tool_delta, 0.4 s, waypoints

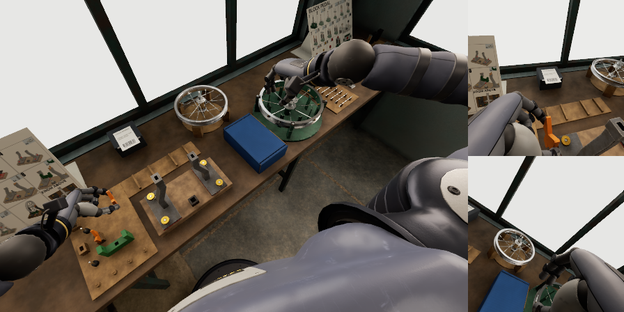R 117 385 450, -11 98 18, -52 -21 83, 33, tips 14 23 124, 24 71 125, 6 71 125, -10 40 66, -22 39 59. L -341 547 211, 49 79 38, 66 -5 -75, 23, tips 15 -22 124, 15 -73 125, 6 -45 63, -10 -42 56, -22 -42 51. Base. Head -27 57. Camera 773, 0 84 55, 100 0 0

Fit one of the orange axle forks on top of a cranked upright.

R500500500500500500499t500500500i500500500m500501500r500500500l500500499 L620522516499532507485t501483496i502517496m500500500r500500500l500500500 B500500500 E501500
